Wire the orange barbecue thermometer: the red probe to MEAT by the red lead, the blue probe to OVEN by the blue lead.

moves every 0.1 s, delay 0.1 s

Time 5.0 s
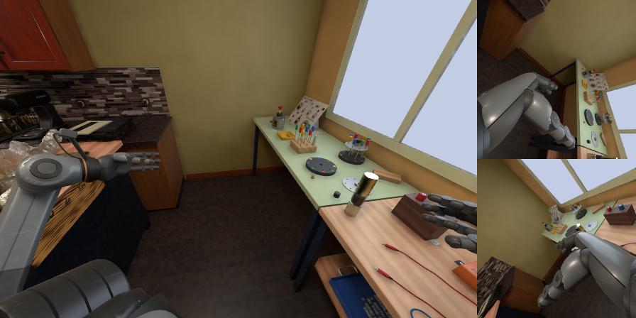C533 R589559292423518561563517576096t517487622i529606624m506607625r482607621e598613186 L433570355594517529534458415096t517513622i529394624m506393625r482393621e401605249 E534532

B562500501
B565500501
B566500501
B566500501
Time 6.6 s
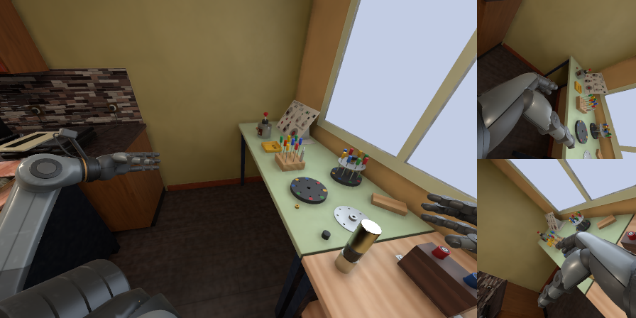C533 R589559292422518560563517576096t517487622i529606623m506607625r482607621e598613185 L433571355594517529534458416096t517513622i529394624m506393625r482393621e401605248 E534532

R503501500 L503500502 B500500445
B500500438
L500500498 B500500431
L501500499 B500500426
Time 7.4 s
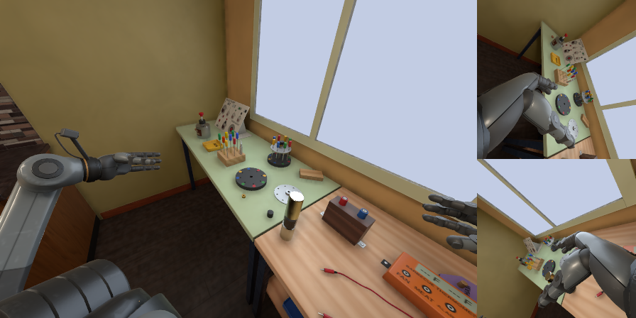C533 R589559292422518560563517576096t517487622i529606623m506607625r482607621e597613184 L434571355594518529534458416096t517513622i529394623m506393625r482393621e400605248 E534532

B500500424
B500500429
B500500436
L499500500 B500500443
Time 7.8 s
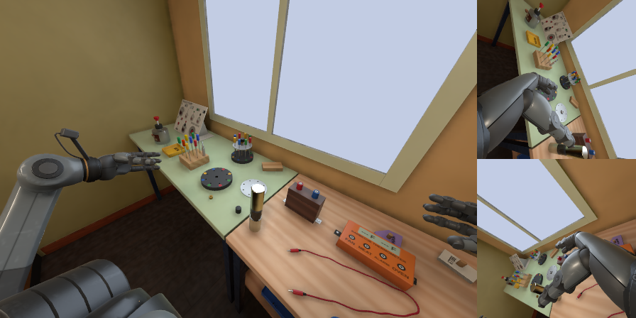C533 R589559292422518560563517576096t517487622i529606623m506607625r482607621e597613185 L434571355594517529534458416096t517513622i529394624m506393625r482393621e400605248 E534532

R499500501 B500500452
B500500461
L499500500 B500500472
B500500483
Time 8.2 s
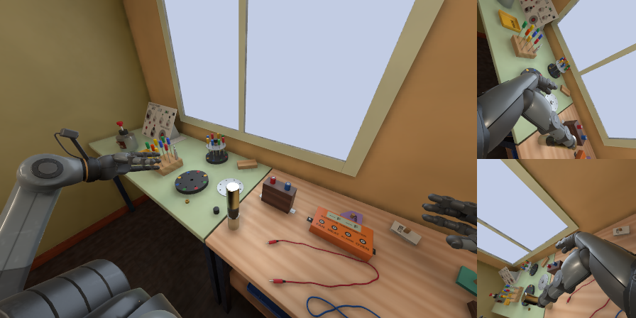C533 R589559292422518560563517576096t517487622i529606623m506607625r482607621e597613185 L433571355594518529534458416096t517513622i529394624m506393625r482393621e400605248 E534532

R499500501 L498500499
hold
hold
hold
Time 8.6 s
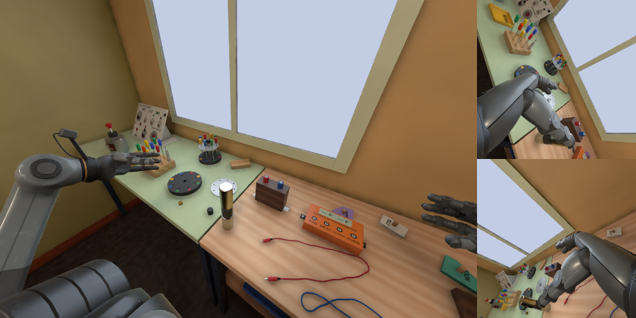C533 R589559292422518560563517576096t517487622i529606623m506607625r482607621e597613185 L433571355594518529534458416096t517513622i529394624m506393625r482393621e400605248 E534532

hold
hold
E490505
E465517
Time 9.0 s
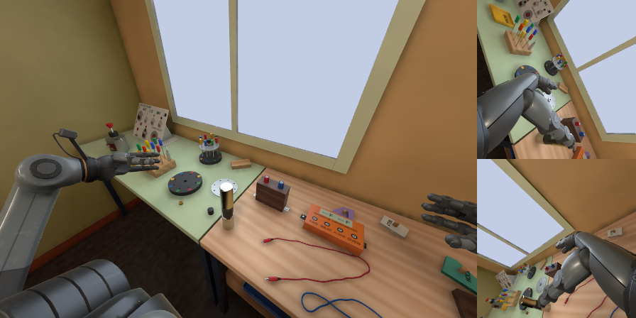C533 R589559292422518560563517576096t517487622i529606623m506607625r482607621e597613185 L433571355594518529534458416096t517513622i529394623m506393625r482393621e400605248 E534532

E432533
E400548
E381558
E379559
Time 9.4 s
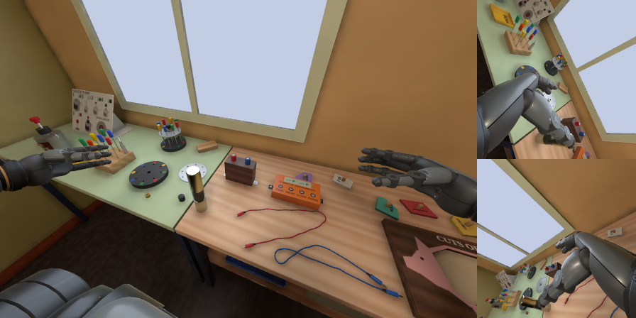C541 R566556316408518535538517591096t517487622i529606623m506607625r482607621e605610216 L398567331582517555557458429096t517513622i529394623m506393625r482393621e398601218 E517541

E395551
E427535
hold
hold
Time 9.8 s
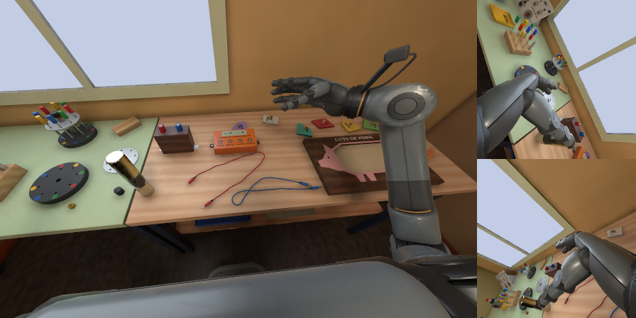C553 R523552337402518494497517598096t517487622i529606623m506607625r482607621e601605262 L365563282552517584581458459096t517513622i529394624m506393625r482393621e411597179 E493552

hold
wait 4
Rm500498500
Rm500481499r501490501
Rm500456486r504458495
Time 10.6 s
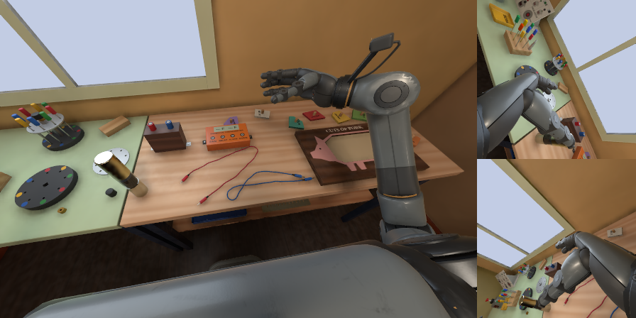C554 R520551338402518491494517598096t517487622i529606623m506607625r482607621e600605266 L363563277549517586582458462096t517513622i529394624m506393625r482393621e413596176 E491553

Ri500499500m500445464r505437468
Rm500459458r503450449
Rm500482470r501478455
hold
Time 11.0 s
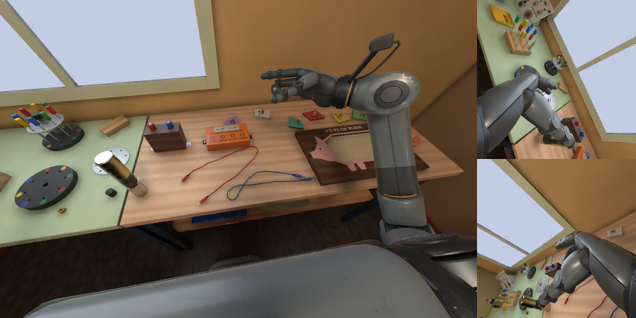C554 R520551338402518491494517598073t517487622i529605624m506548592r487543591e600605266 L363563277549517586582458462096t517513622i529394624m506393625r482393621e413597176 E491553

Rm500499494r500500492
Ri500499501m500500495
R497504497496497503500t500506502i499489502
R492510492490492508500t500511502i498484500
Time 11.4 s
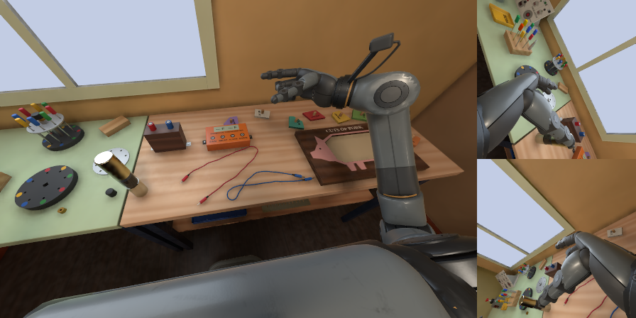C554 R520551338402518491494517598071t517487622i529605624m506544577r487540567e600605266 L363563277549517586582458462096t517513622i529394623m506393625r482393621e413596176 E491553

R487516485480485516500t500512501i499487498
R482519478471479524500t500511499i499490492
R484518480464479530500t500510494i499489486
R490514487461483532500t500512487i499489487
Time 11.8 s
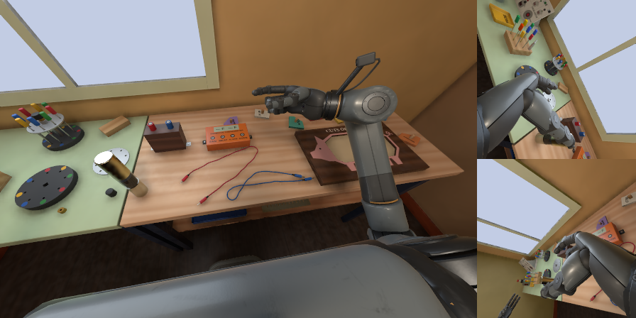C554 R514556331405490469468539586048t517501624i527587622m506544575r487540567e592612262 L363563277549518586582458462096t517513622i529394624m506393625r482393621e413596176 E491553

R496511496459486532500t500512485i499490492
R500510503458489530500t500510490i499490498
R502511510457491528500t500510495i499489499
R502513516456491528500t500510499i499495500
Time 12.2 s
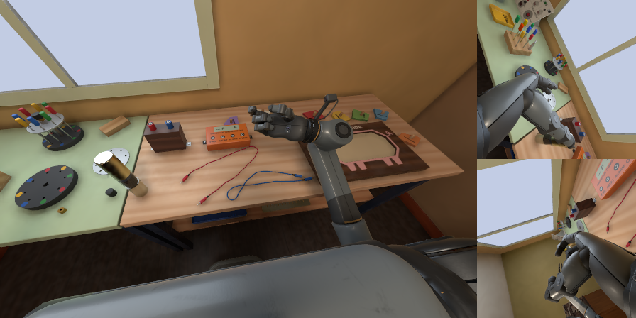C554 R513560329431431476429555545026t517516609i526572609m506544575r487540567e578621251 L363563277549518586582458462096t517513622i529394624m506393625r482393621e413596176 E491553

R502516519455491527500t500509500i500498500e482505478
R501519522454490526500t501501499i500497498m500500499r500500499e492502480
R499523523454489526500t500497500i500497500m500501500r500500499e499500484
R497527524454489526500t500501500m500500501r500500501e497500486
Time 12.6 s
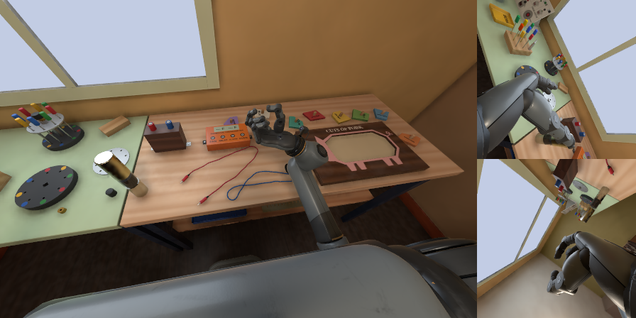C554 R515566339466410526407536500013t517526608i526566609m506544575r487540567e571623241 L363563277549518586582458462096t517513622i529394623m506393625r482393621e413596176 E491553

R493530523454487526500m500500501r500500501e500499489
R489531522454486526500t500504500e499499493
R484533520454486526500t500503499i500497499m500500499r500500499e495501495
R481534518455485526500t501507497i500493496m500500497r500500497e492502497
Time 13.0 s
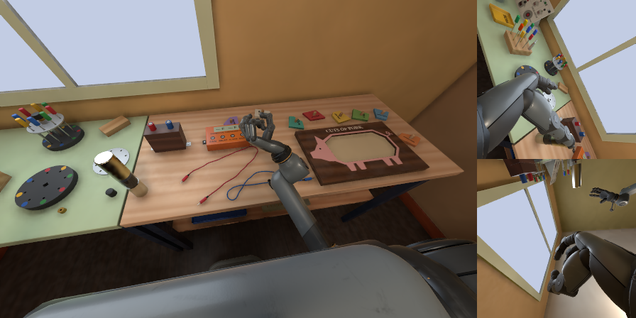C554 R513580351487437577405486473011t517526608i525563609m506544575r487540567e570623237 L363563277549518586582458462096t517513622i529394624m506393625r482393621e413597176 E491553

R476535515455485527500t500501500i500499500m500500499r500500499e492501501
R472535513455485527500i500503502m500500501r500500501e493501504
R468535510455485526500t499498501e493502508
R464534508456485525500
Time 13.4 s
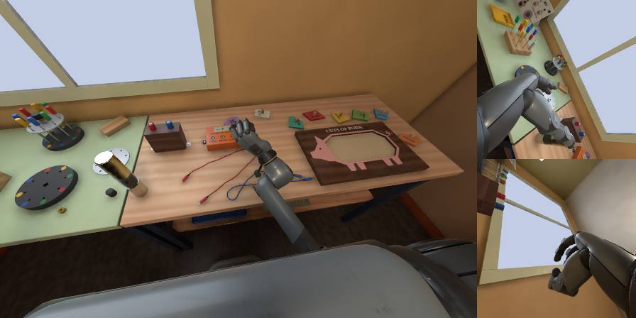C554 R502597359481494598428434482007t518529607i525561608m506544574r487540566e566624237 L363563277549517586582458462096t517513622i529394624m506393625r482393621e413597177 E491553

R460535505455485523500i500501500
R457535502454486520500
R456537498453487516500
R456537494454488513500
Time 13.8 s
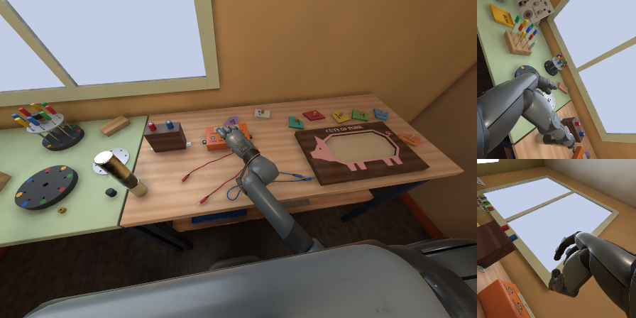C554 R484614360454544577455414523008t517529607i525563609m506544575r487540567e563624244 L363563277549517586582458462096t517513622i529394624m506393625r482393621e413596176 E491553

R456536490454489508500e495497532
R457535486455489502500e504493545
R462533483456489497500e506488553
R467530481458489492500e498485552
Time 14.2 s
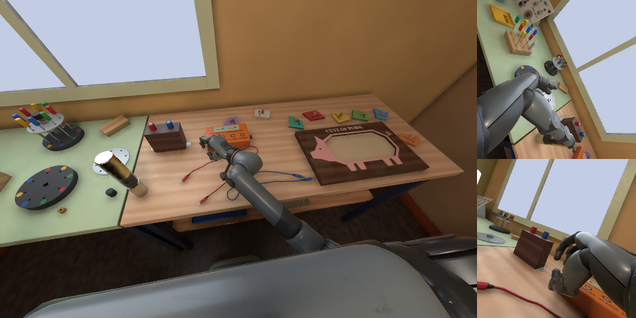C554 R464631354438574526458441568009t517529607i525564609m506544575r487540567e562623258 L363563277549517586582458462096t517513622i529394624m506393625r482393621e413597177 E491553

R473522480461488487500
R479514479465487484500
R485504480472487486500
R491496483481488490500e489482532
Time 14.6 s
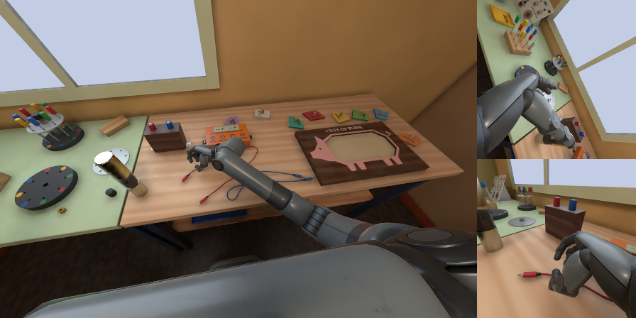C554 R453642343452582469440495580009t517529607i525564609m506544575r487540567e557616279 L363563277549518586582458462096t517513622i529394624m506393625r482393621e413597176 E491553

R496494489489492494500e495487521
R500497495
R501499498499499500500
R500500500
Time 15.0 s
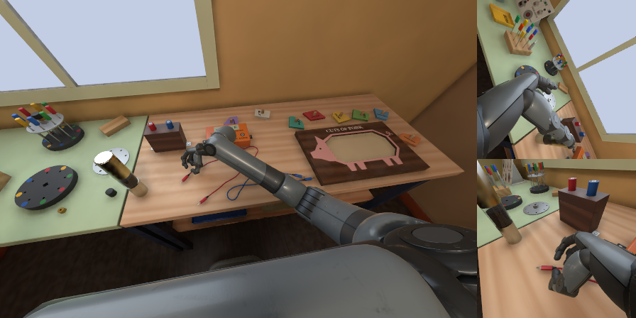C554 R451640338465578448432516571009t517529607i525564609m506544575r487540567e554611288 L363563277549518586582458462096t517513622i529394623m506393625r482393621e413596176 E491553

hold
hold
hold
R497502498505499497500
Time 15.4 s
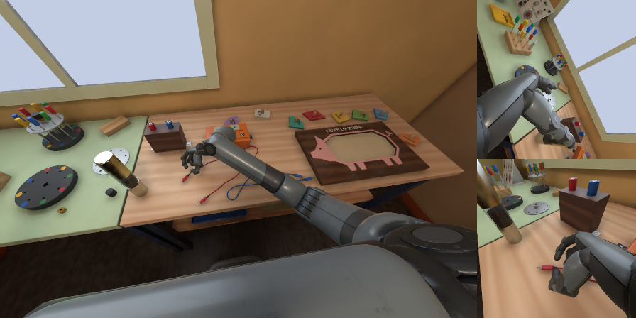C554 R450640338464578448431516571009t517529607i525564609m506544575r487540567e554611288 L363563277549517586582458462096t517513622i529394624m506393625r482393621e413596176 E491553

R492505495510499494500
R487510492514499491500e498494507
R486515491516499489500e498493509
R491515494514499490500
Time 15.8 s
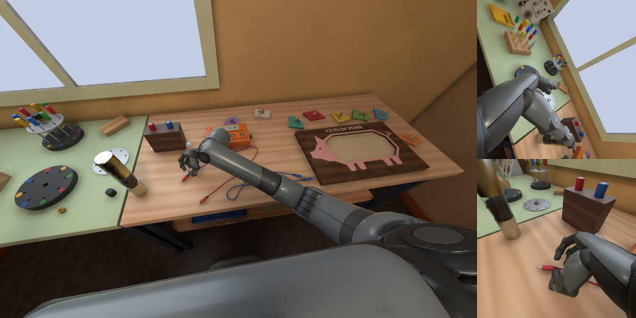C554 R447643336472586458432513572009t517529607i525564609m506544575r487540567e553610290 L363563277549517586582458462096t517513622i529394623m506393625r482393621e413597176 E491553

R495513496511499493500
R498512498506499496500
R500512500
R501510500e501499501
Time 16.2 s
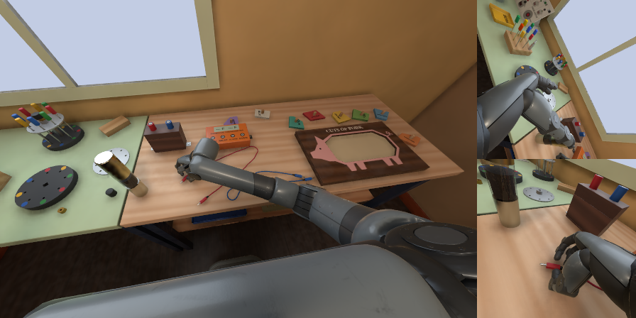C554 R445650335483594472432509573009t517529607i525564609m506544575r487540567e551609291 L363563277549517586582458462096t517513622i529394623m506393625r482393621e413596176 E491553

R501508500e503498503
Re502498503
hold
R501504500t500500501i500501501
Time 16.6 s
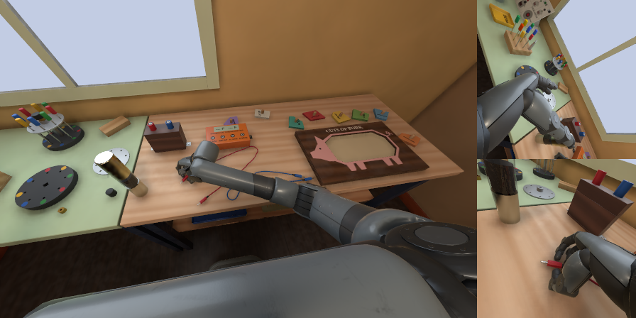C554 R445652335482595473432508572008t517529607i525563608m506544575r487540567e552608292 L363563277549517586582458462096t517513622i529394624m506393625r482393621e413597177 E491553

hold
Rt500502501i500498501
Rt500504501i500496501
Rt500504500
Ri500495500
Rt500502500i500495500
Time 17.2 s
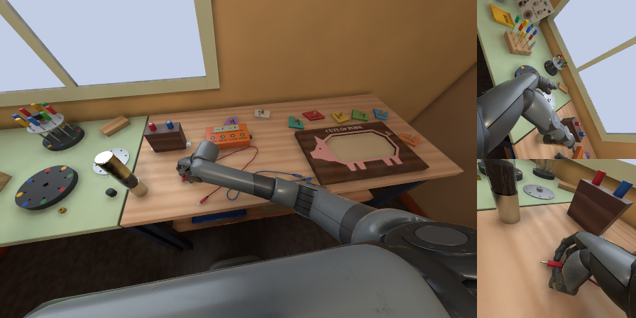C554 R445652335482595473432508573003t518532607i525560609m506544575r487540567e552608292 L363563277549517586582458462096t517513622i529394623m506393625r482393621e413597177 E491553

Rt500502500i500495500
Rt500499500i500500499
Rt500501499i500498498m500500497r500500497
hold
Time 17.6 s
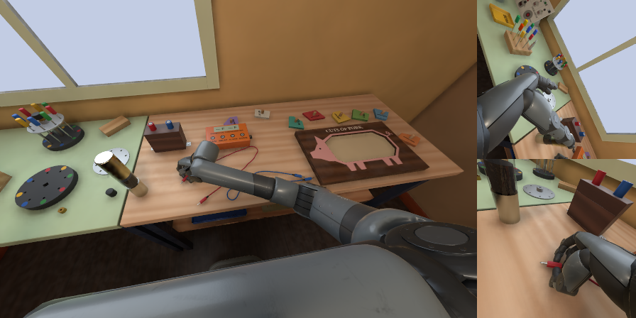C554 R445652335482595473432508573001t518533607i525557608m506544575r487540567e552608292 L363563277549517586582458462096t517513622i529394624m506393625r482393621e413597177 E491553

Rt500503500i500497500m500500497r500500497
Rm500500497r500500497
hold
Ri500497499m500500497r500500497
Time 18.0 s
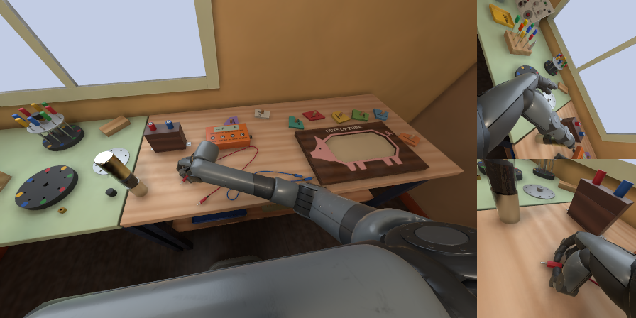C554 R445652335482595473432508573001t518533607i525557608m506544571r487540562e552608292 L363563277549517586582458462096t517513622i529394623m506393625r482393621e413597177 E491553

R501503500t500504499i500496498m500500497r500500497
R501500500t501508497i500493496m500500497r500501498
R502496501t501510496i499491495m500500497r500501498
R502492503m500500497r500501498
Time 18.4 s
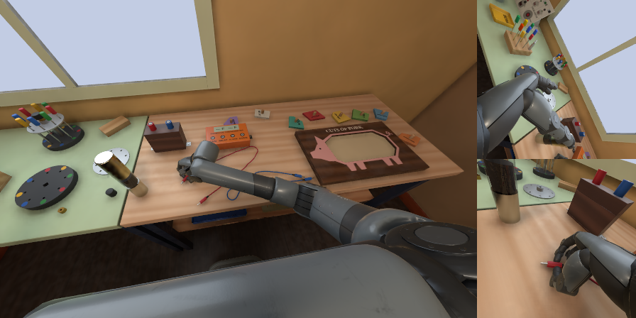C554 R445652335483595472432509573000t517534607i525556608m506544567r487541559e552608291 L363563277549517586582458462096t517513622i529394624m506393625r482393621e413597177 E491553

R504487506501500499500t501506498i499494497r500501498
R510479513505501496500t502503499i500496499m500501498
R515471520510502492500r500501499
R518469524515503488500t502504498
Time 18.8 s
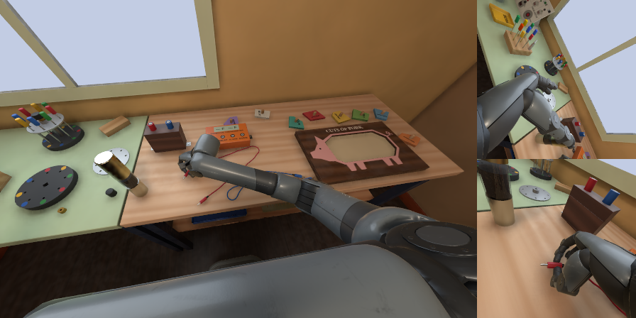C554 R449645339487596477433508574000t517534607i525556609m506545564r487542557e553607294 L363563277549517586582458462096t517513622i529394623m506393625r482393621e413597177 E491553

R520471526519504486500
R521475528521504485500t502506498i500494497
R520477528521504484500t502507497i500493496
R521478530520504484500t502508497i500492496
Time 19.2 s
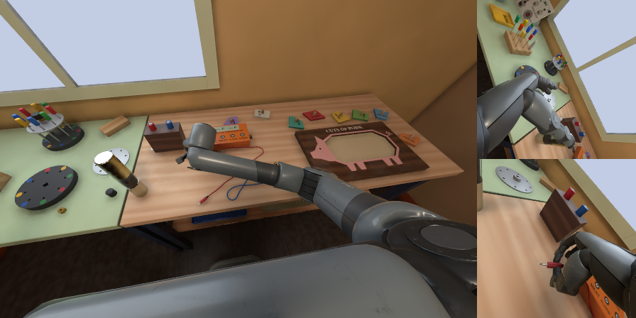C554 R458633352507600506438500579000t517534607i525556609m506545564r486543557e554601300 L363563277549517586582458462096t517513622i529394623m506393625r482393621e413597176 E491553

R522480530520504484500t502507497i500494496
R523482531521504484500t502506498i500495497e501482514
R523483531520504484500t502504498i500496498e501482513
R523484532520504484500e500484511
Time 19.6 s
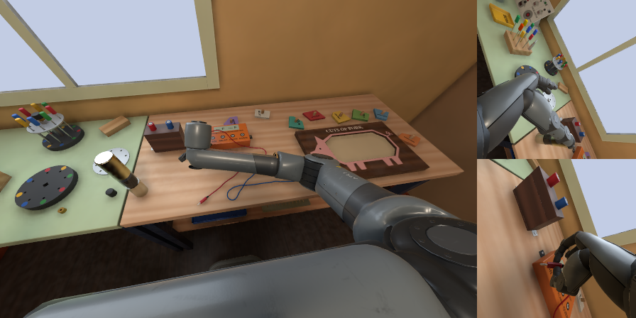C554 R468624366531589534442489581000t517534607i525556608m506545564r486543557e555594306 L363563277549517586582458462096t517513622i529394623m506393625r482393621e413597176 E491553

R523486532521504484500e500487509
R524488533521504484500e500488508
R523491532520504485500e500489507
R519498526516503488500
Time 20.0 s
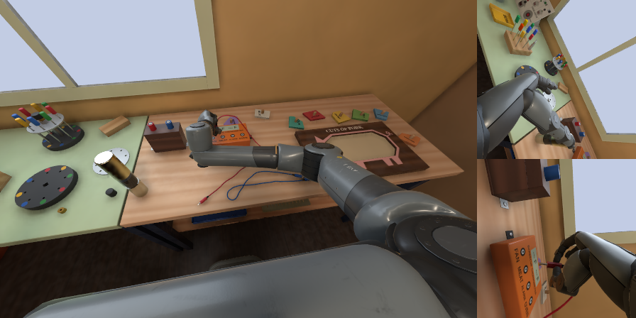C554 R479617381552565555443478579001t517533607i525556609m506545564r486543557e555588310 L363563277549517586582458462096t517513622i529394624m506393625r482393621e413597176 E491553

R513504518512502491500
R507504509507501495500
hold
hold
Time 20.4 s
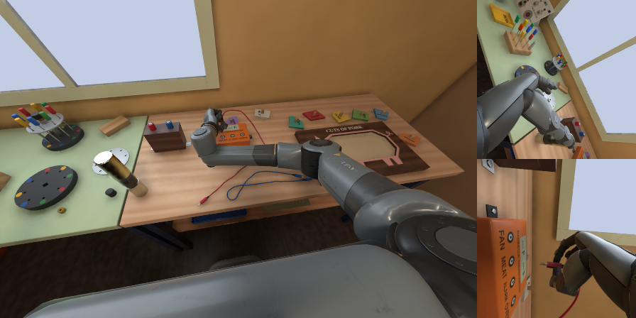C554 R484617388561550562443473577001t517533607i525556609m506545564r486543557e554586311 L363563277549518586582458462096t517513622i529394624m506393625r482393621e413596176 E491553

R500500499500500500500
hold
hold
R500505501501500501500
